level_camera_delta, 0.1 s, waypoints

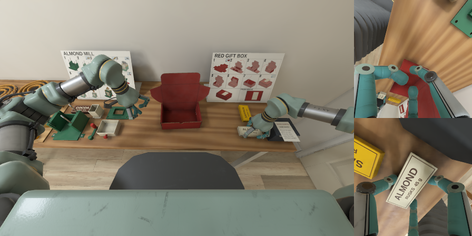R 419 597 312, 0 100 -1, -5 -1 -100, 70, tips 0 -45 147, 35 22 147, -35 22 147. L -185 465 358, 20 98 1, -83 17 53, 9, tips 0 0 147, 16 -9 108, -17 -9 109. Base. Head 0 55. Camera 617, 0 82 57, 100 0 0

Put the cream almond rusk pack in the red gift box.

R500459500500500500485t500509499i497493499m503493499 L499500500500500500499t500500500i501500500m500500500 B500500500 E501500
